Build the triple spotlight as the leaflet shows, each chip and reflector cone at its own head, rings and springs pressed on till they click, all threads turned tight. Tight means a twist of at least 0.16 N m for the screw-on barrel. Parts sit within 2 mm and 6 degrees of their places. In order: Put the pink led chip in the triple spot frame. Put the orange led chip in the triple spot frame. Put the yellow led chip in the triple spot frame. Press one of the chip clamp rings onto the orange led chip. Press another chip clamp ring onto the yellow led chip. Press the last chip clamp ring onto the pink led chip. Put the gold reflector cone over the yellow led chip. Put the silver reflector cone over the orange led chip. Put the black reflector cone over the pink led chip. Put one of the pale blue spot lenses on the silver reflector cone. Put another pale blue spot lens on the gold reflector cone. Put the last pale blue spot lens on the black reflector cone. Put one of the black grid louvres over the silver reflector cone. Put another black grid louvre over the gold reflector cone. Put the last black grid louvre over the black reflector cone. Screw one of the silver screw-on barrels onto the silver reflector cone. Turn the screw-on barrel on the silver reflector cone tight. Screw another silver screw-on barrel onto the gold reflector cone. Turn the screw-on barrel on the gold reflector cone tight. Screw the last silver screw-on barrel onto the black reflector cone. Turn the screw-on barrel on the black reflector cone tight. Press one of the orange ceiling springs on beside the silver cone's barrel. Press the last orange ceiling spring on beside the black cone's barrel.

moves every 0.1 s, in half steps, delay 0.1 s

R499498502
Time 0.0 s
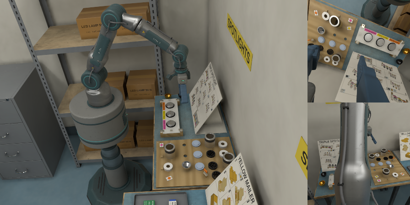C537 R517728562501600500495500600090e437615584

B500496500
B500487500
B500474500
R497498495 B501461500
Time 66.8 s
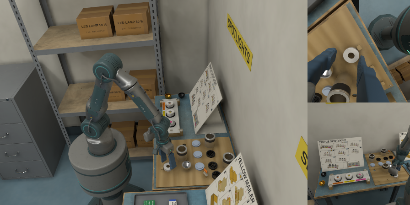C537 R485790498499600501437499577059e431649519

R499498502
hold
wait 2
R497498503
R499498504
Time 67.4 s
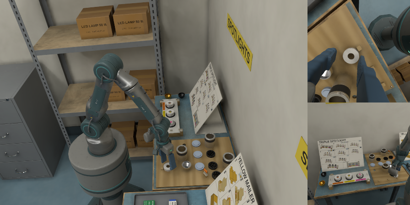C537 R485790498500600500437500577059e432650519

hold
hold
hold
R497508503
R496520505
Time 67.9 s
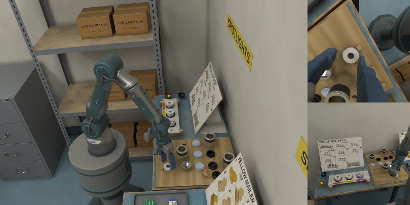C537 R485790498500600500437500577059e432650519

R496526505
R497526503
R500518500
R500512500
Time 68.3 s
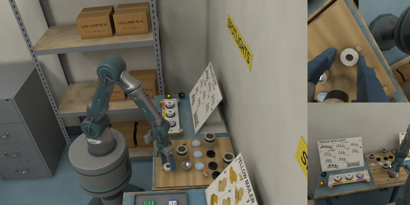C537 R485795499500600500437500577059e436652518

R500504500
hold
hold
R499498502500500500460
R499498502500500500460
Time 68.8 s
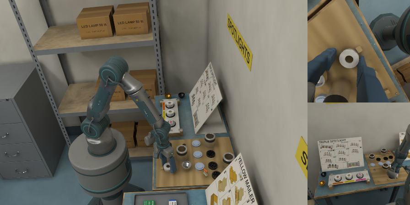C537 R485797499500600500437500577059e438653517

R499498502500500500460
hold
R497498500500500500490
R497498500500500500490
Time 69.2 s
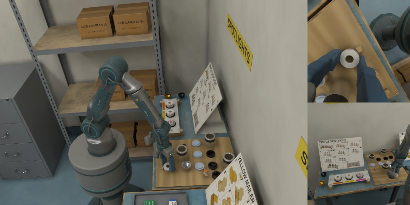C537 R485797499500600500437500577047e437652517

R497500500500500500490
hold
hold
hold
hold
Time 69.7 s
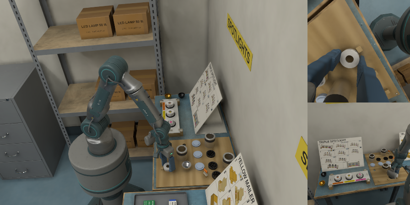C537 R485797499500600499437501577047e437652517

R497478503
R499454504
R500424513
R502412530
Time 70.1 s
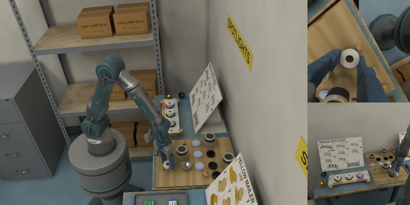C537 R485791499500600500437500577047e434651519

R505418555
R509438579
R509466597
R510486606
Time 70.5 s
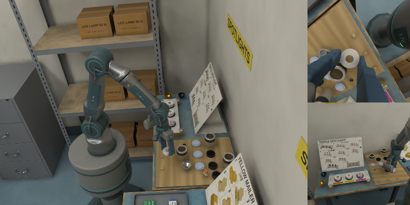C537 R487776511500600499437501577047e422645526

R509496610
R509498610
R509498610
R510500608
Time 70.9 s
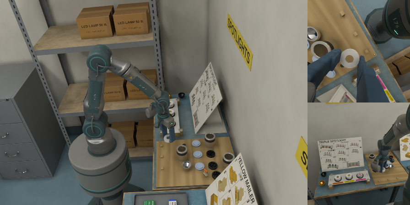C537 R489775534500600499437501577047e421645533

R512500610
R512500610
R509500610
R509504607501500498500
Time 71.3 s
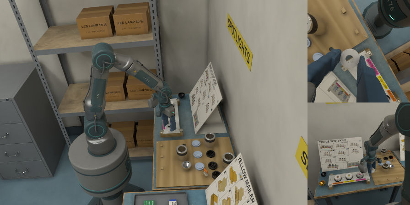C537 R492775556500600499437500577047e423646540

R510510600
R510520590
R507528562
R502530532
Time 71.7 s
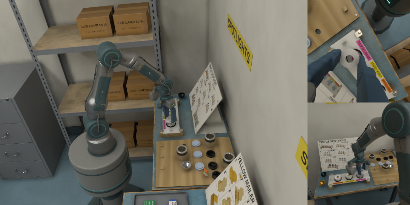C537 R494778576500600499437501577047e429648548

R498518512
hold
hold
hold
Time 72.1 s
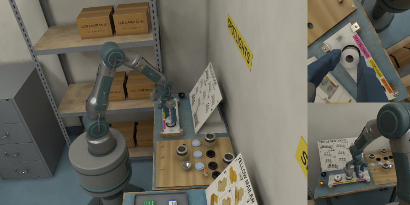C537 R494781579500600500437500577047e432650551

hold
hold
R500498497
hold
R500498497
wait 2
R498502499495500503500
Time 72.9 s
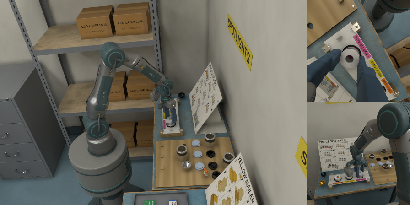C537 R494781579500600500437500577047e432650551

R500504497492500507500
R501510498491500508500
R498512499492500507500
R497514497
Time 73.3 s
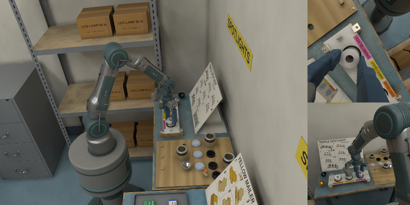C537 R494783579496600495437501578047e435652553

R497512497
R497512497
R498512499
R498514499
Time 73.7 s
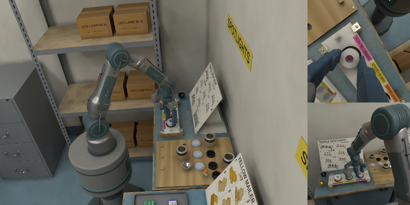C537 R494786578495600493437503577047e437653555

R498516499
R498512499
R498506499
R498500499
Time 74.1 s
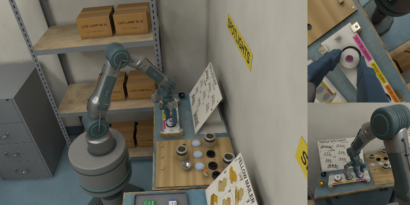C537 R494786579496600492437504577047e438654555

R498496499
R498494499
hold
hold
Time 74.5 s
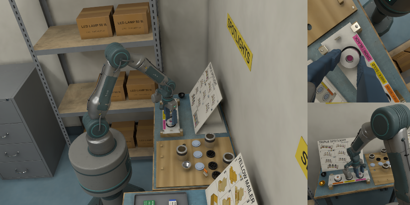C537 R494786579495600492437503578047e437653555

R498494499502500501511
hold
hold
hold
hold
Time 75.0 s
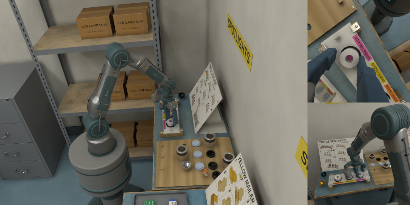C537 R494786579495600493437502578058e437653555

hold
R498488496
R498472499
R497460510501498498500
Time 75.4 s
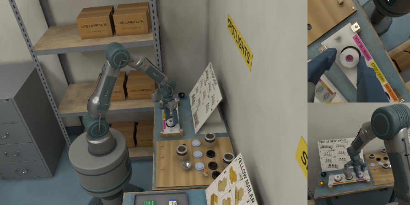C537 R494784579495600493437502577058e437653555

R496460530501494498500
R495468557501486498500
R496482584501478498500
R494492600503472500500
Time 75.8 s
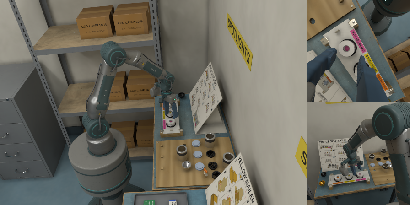C537 R493777587496600494432502573058e433651555

R494498603503466500500
R492498599503464500500
R493498595506462499500
R495498593506462499500
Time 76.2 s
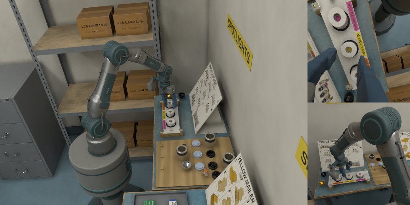C537 R492777609498600494416502555058e434655565

R494498590506464499500
R493498592506464499500
R495496593506464499500
R495500596506464499500
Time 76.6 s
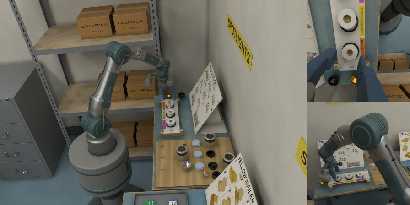C537 R492777628500600496405501530058e435659574

R494506600504466501500
R495518596504468501500
R495536583504474501500
R495546557504484501500
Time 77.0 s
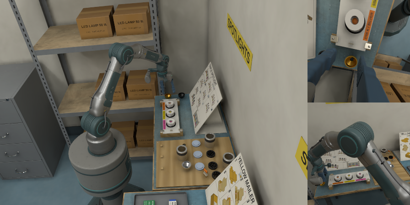C537 R491780649500600498400500507058e437666585

R496542527503492500500
R499528507
R498512499
hold
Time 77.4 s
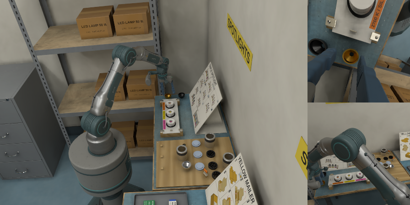C537 R490788655500600499400500501058e440673592

hold
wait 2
R497508500
R495518503
R493526502
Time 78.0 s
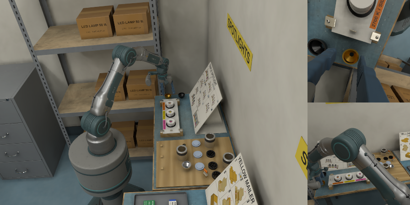C537 R490788655500600500400500501058e440673592

R496524499
R500520497
R501512498
hold
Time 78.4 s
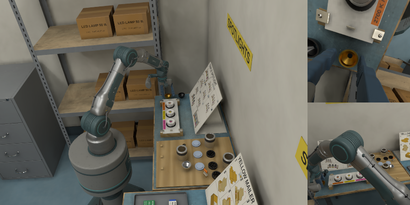C537 R490794655500600499400500501058e441676594

hold
R498496499501500498486
hold
hold
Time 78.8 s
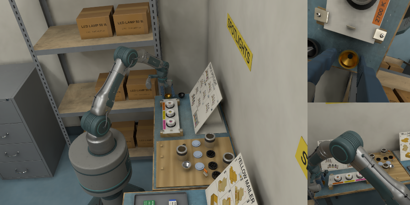C537 R490795655500600500400500501058e441676594

hold
hold
hold
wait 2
R500476497
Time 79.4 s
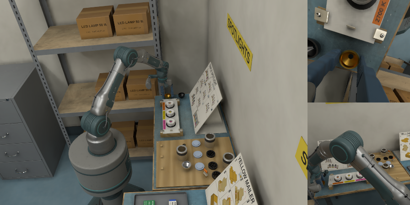C537 R490795655500600500400500501048e441676594

R499452494
R500426484
R498418470
R500422446
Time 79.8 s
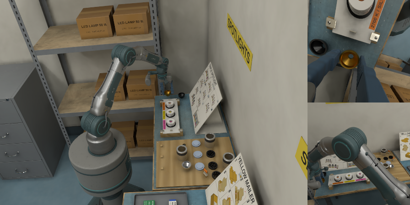C537 R490785654501600500400501501048e439672591

R500440420499500502500
R501464403
R501484396
R501496393
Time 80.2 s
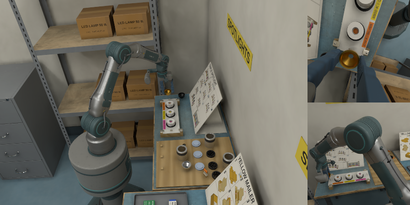C537 R491774637500600501400500501048e435662579

R501498393
R500496395
R500496395
R500498400
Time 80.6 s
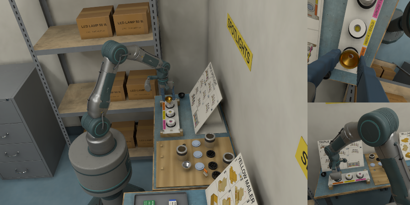C537 R491774615500600500400500501048e432655567

R500502410
R500506433
R499508456
R499506479
